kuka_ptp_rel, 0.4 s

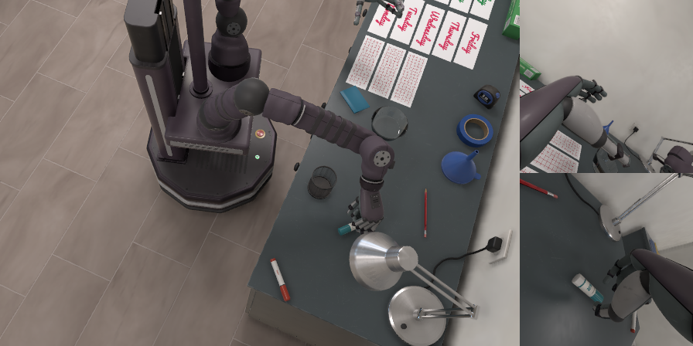R joints -9 14 -21 96 -61 67 65, 531 -521 906, -32 -18 -93, 50 -86 0, 22, tips 15 15 139, 15 70 141, 7 35 79, -9 32 70, -22 32 62. L joints 15 -7 10 117 105 48 -53, 533 88 1099, 26 -97 -1, -92 -24 -29, 114, tips 15 24 137, 21 -109 141, 4 -109 141, -13 -110 136, -28 -111 118. Torso joints 288. Camera 215 -969 2271, 1 38 -92, 99 11 6

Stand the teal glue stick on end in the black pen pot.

R: PTP_REL {A1 2.08, A2 -9.72, A3 -0.79, A4 6.22, A5 3.92, A6 -12.44, A7 2.65}
L: PTP_REL {A1 0.00, A2 0.06, A3 0.00, A4 -0.04, A5 0.00, A6 -0.02, A7 -0.01}
